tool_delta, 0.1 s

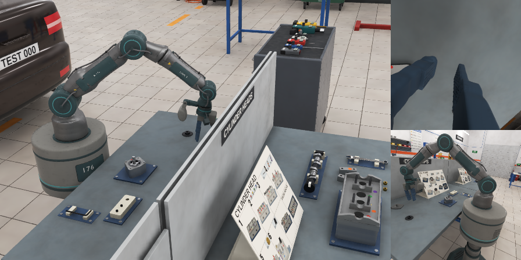R -23 1008 1837, -19 98 4, -97 -20 12, 33. Base. Camera 1076, -2 46 89, 100 4 0

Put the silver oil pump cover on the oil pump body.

R469458502497504484500 B500500500
